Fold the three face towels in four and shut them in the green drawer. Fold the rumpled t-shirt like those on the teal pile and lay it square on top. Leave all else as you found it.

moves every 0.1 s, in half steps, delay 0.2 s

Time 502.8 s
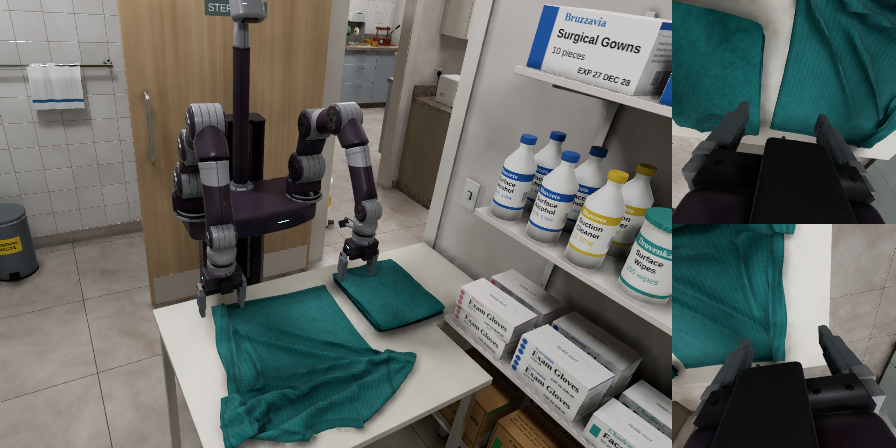C528 R447703498498600504414501449094e430586530 L537703552497600504414499449094e513591588

B438497499
B441497500
B448497500
B456497499
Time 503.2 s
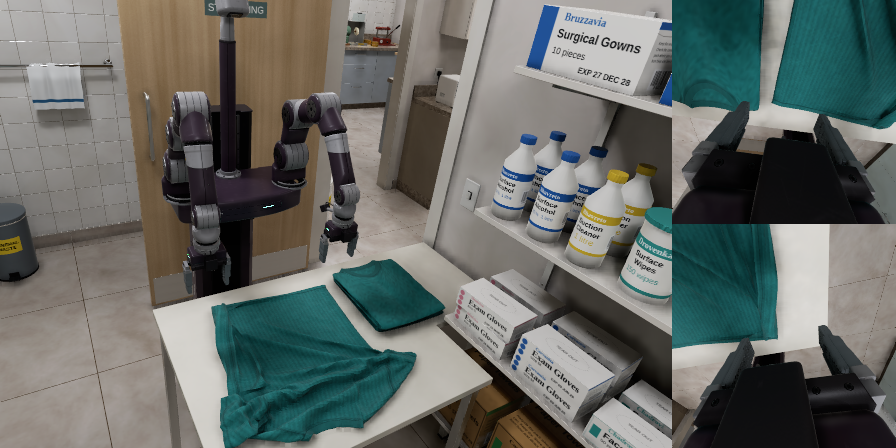C528 R431703521498600504414500449094e415586552 L522703574497600504414499449094e498591610

B467498499
B478499500
hold
hold
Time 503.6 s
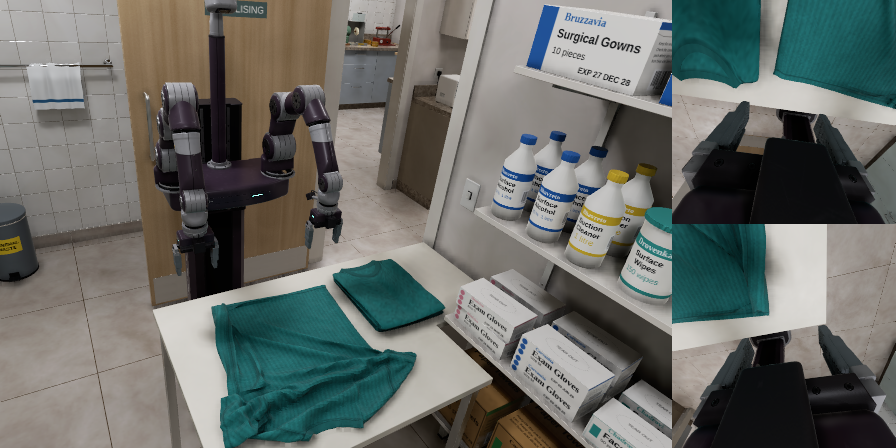C528 R421703536498600504414501449094e406586565 L511703589497600504414499450094e489591622

hold
hold
hold
hold
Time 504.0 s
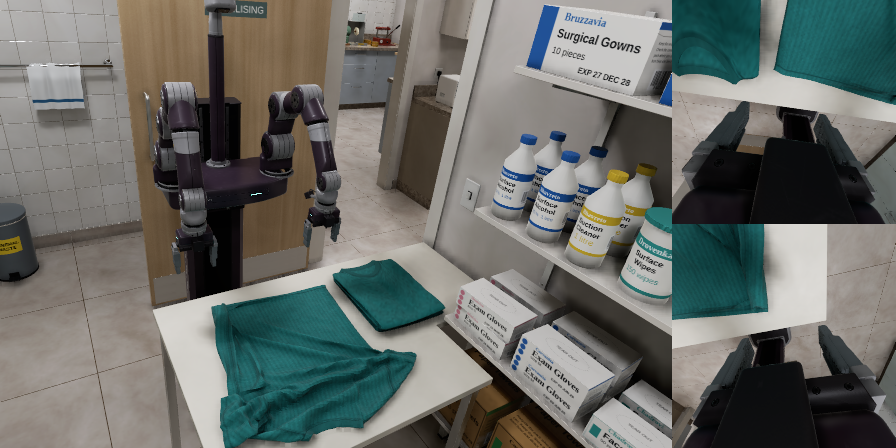C528 R421703536498600504414500449094e406586565 L512704589497600504414499450094e489591622

hold
hold
hold
R505510507500500500476 L502512500500502500460
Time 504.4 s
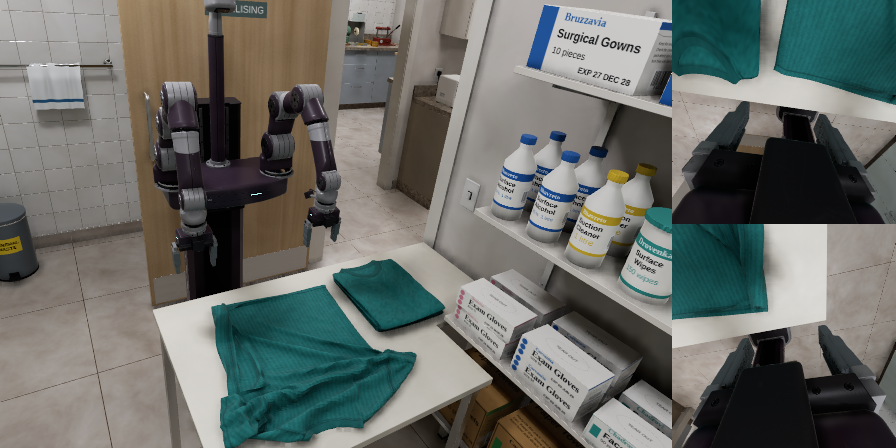C528 R421703536498600504414500449094e406586565 L511703589497600504414499450094e489591623

R510522514 L504526503498502500460
R515534519 L508540501498504500461
R520540522 L508550500498506498500
R522544522 L510556500498506498500
